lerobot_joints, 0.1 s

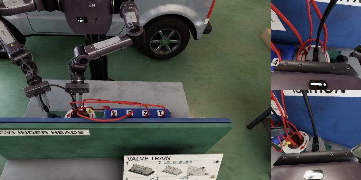R joints 95 58 -118 103 -6 -15 95, 653 -169 209, 77 42 -49, 48 -88 0, 15. L joints 89 13 -100 86 -57 -52 152, 651 -16 207, 82 1 -58, 1 -100 0, 15. Torso joints 779. Base. Camera 1160 192 1001, -62 9 -78, 4 100 8
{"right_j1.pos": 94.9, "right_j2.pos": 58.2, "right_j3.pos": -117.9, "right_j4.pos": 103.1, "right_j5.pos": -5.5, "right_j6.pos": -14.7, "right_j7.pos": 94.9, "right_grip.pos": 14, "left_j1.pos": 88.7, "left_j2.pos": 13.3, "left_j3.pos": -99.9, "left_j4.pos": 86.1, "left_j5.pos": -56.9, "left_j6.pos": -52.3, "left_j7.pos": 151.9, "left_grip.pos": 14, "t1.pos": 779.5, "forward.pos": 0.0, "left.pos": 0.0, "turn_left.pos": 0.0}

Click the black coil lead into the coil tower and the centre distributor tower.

{"right_j1.pos": 94.9, "right_j2.pos": 58.2, "right_j3.pos": -117.9, "right_j4.pos": 103.1, "right_j5.pos": -5.5, "right_j6.pos": -14.7, "right_j7.pos": 94.9, "right_grip.pos": 0, "left_j1.pos": 88.6, "left_j2.pos": 13.2, "left_j3.pos": -99.9, "left_j4.pos": 86.0, "left_j5.pos": -57.0, "left_j6.pos": -52.3, "left_j7.pos": 151.8, "left_grip.pos": 0, "t1.pos": 779.5, "forward.pos": 0.0, "left.pos": 0.1, "turn_left.pos": 0.0}
